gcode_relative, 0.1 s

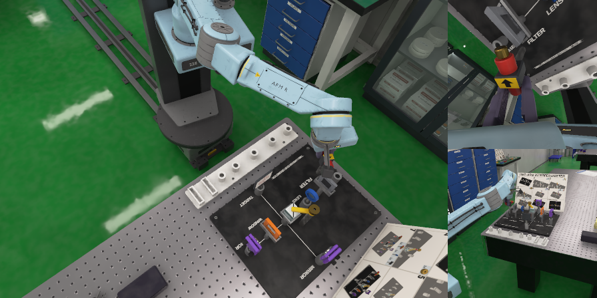R 753 117 139, 5 20 -98, -27 -94 -20, 21. Camera 1010 -309 860, -44 22 -87, 40 92 3

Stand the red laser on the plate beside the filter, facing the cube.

G91 G1 X4.1 Y9.4 Z-0.5 A0.0 B0.2 C-6.7 S0.0
